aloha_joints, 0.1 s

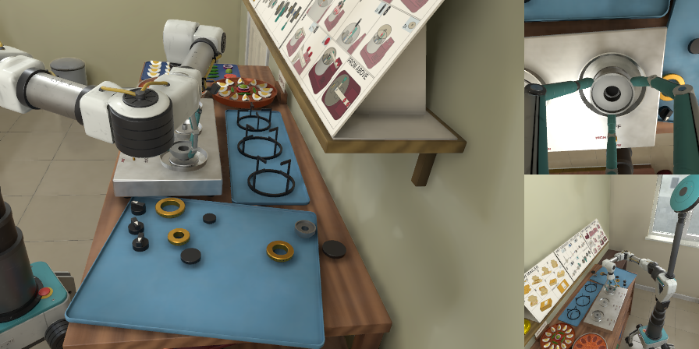R joints 80 70 -69 110 -92 99 19, 453 -309 106, 0 0 -100, -93 -36 0, 68, tips 0 -39 199, 36 20 199, -35 20 199. Torso joints 306. Base. Camera -122 -1160 665, 61 59 -53, 72 -69 8
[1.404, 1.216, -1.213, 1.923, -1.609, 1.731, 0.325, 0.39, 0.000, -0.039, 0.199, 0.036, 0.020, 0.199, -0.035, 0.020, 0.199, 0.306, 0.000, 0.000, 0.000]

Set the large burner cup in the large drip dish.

[1.418, 1.228, -1.251, 1.932, -1.611, 1.695, 0.325, 0.30, 0.000, -0.024, 0.196, 0.014, 0.009, 0.194, -0.014, 0.009, 0.194, 0.303, 0.000, 0.000, 0.000]
